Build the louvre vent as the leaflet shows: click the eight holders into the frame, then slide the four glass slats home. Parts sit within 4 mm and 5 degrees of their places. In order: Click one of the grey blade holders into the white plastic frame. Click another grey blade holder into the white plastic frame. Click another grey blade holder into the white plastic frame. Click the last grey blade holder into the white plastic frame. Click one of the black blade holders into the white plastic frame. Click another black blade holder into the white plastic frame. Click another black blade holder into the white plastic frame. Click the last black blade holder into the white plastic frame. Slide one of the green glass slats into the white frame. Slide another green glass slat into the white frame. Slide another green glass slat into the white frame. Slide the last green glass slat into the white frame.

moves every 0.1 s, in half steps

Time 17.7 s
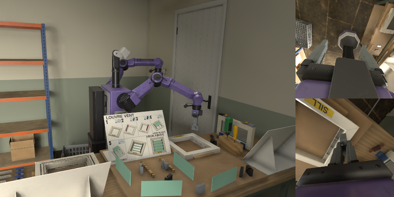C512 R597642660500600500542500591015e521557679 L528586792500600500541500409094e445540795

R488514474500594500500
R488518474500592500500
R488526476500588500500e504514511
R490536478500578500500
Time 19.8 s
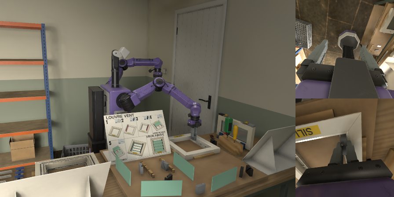C512 R595661655501600501590499544015e526567680 L527586792500600500541500409094e445539795

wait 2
R500512500
R500502500500500502514
R500500500
hold
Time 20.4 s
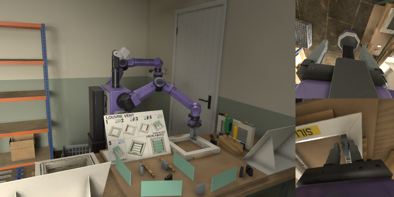C512 R595661655500600501590500544029e526567681 L528587792500600500541500409094e445540795

hold
R496490499
R496470497
R494450489
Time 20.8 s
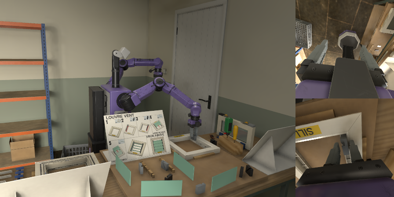C512 R595660655500600500590500544029e526566681 L528586792500600500541500409094e445539795

R480436462
R460436430500500500507
R442448400500498500500e478450476
R431462384e483456471
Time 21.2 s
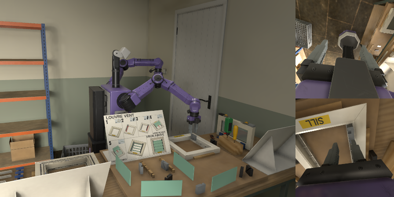C512 R591651647500600500590499545036e522558678 L528587792500600500541500409094e445539795

R428478376e490464466
R427488373e495468459
R427492371500498502500e498470451
R425494373e501474447
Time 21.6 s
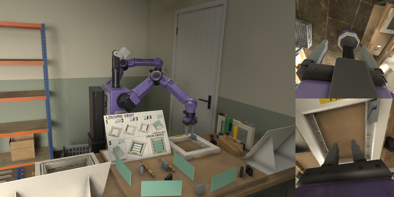C512 R580648628500600501589499545036e521553673 L528587792500600500541500409094e445540795

R423494371e502476443
R423494373e504480440
R425494373e505482436
R427494373498498500500e504486432
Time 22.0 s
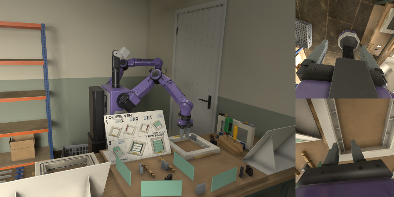C512 R568647608500600501589499546036e521549663 L528586792500600500541500409094e445539795

R425494371e505488428
R425494371e503492423
R425494371e502494419
R425496373498498502500e500498417
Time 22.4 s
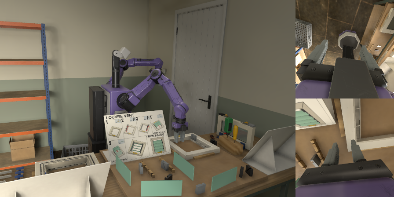C512 R556646589500600501588499547036e521548651 L528586792500600500541500409094e445539795

R425494373e499502413
R425496373e498506410
R425500373500498500500e494510406
R427510373e493518403
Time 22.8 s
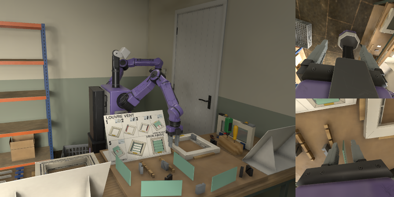C512 R545645569500600500588500548036e521548638 L528586792500600500541500409094e445539795

R430530380e495530400
R438552392498498500500
R453564419
R469564446
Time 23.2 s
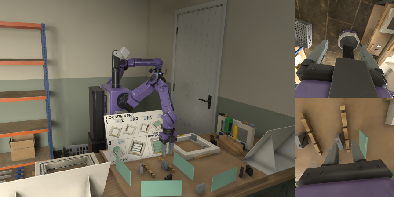C512 R536650554500600501587500549036e520553622 L528586792500600500541500409094e445540795

R484546473
hold
hold
hold
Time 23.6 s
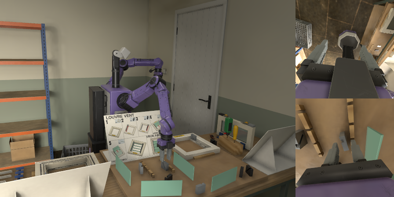C512 R533657549500600500587500549036e520556618 L528586792500600500541500409094e445540795

hold
hold
R500504498500490500500
R500510498500480500500
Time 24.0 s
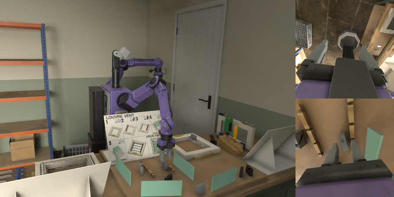C512 R533657549500600500586500551036e520556618 L528586792500600500541500409094e445540795

R498522498500480500500
R498532498
R498530500
R500524500
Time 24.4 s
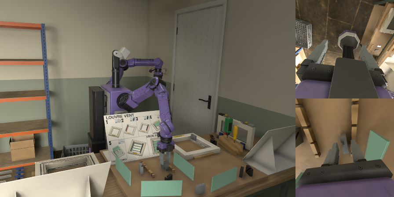C512 R533661548500600500582500557036e520557616 L528586792500600500541500409094e445540795

hold
hold
hold
R500500500500500500464
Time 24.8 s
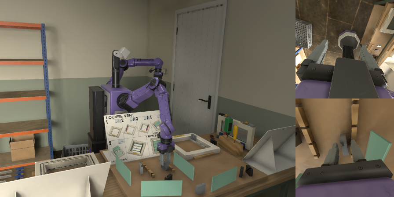C512 R533662548500600500582500557036e520558615 L528586792500600500541500409094e445540795

hold
hold
hold
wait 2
R502472502
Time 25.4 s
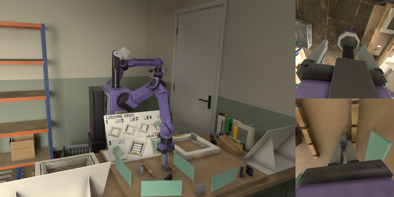C512 R533662548500600500582500557015e520558615 L528586792500600500541500409094e445540795

R505444509
R519408528
R534390551500502500500e495448576
R548384571e496448593
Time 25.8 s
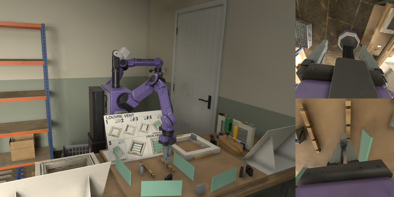C512 R536650552500600500582500557015e519552621 L528586792500600500541500409094e445540795

R560390588500504500500
R571418602502504500500
R581450614502506500500
R586480623
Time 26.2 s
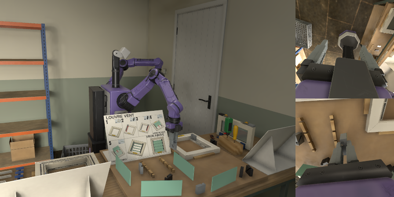C512 R545638565500600499584500555015e519546637 L528587792500600500541500409094e445540795

R591496630502506500500e512502593
R592504632
R592508632500506500500
R591508632500506500500
